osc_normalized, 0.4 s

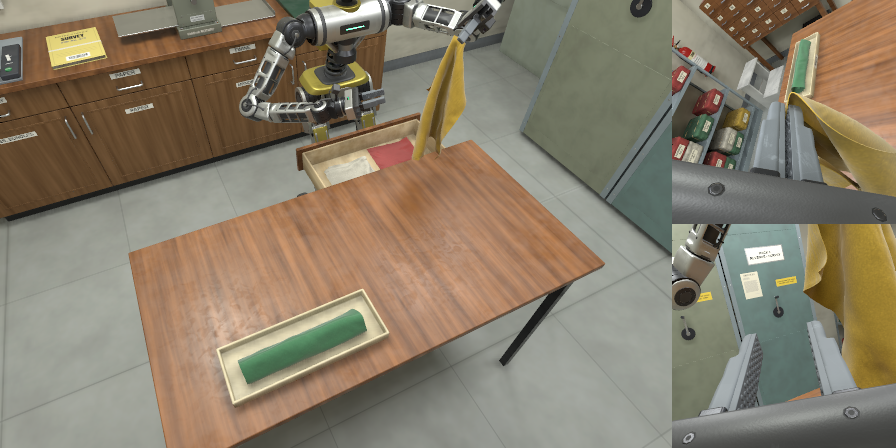R 418 -53 1057, 40 86 30, 91 -43 0, 37. L 598 69 1304, 44 -84 -32, -64 -5 -77, 2. Base. Camera 1465 -711 1845, -59 28 -76, 42 91 1

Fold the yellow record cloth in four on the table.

[0.098, 0.073, 0.129, 0.140, -0.069, -0.067, 0.32, 0.000, 0.000, 0.000, 0.000, 0.000, 0.000, 1.00, 0.000, 0.000, 0.000]
